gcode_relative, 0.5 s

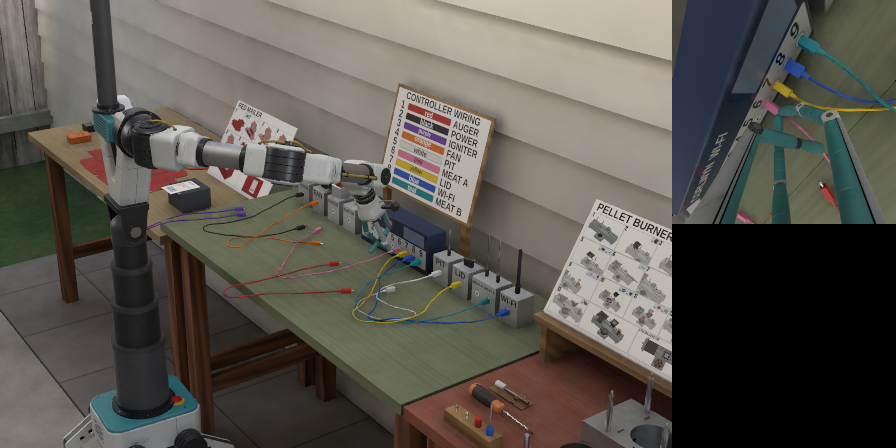R 669 -361 45, 41 3 -91, -91 -6 -41, 35, tips 0 53 154, 6 -6 197, -7 -6 197. Base. Camera -836 -2693 1330, 45 80 -40, 87 -50 0

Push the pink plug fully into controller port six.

G91 G1 X-0.4 Y0.2 Z0.2 A0.0 B0.0 C0.0 S47.4
M100 (index) 28.7 22.8 10.7
M100 (middle) -27.1 20.5 9.7
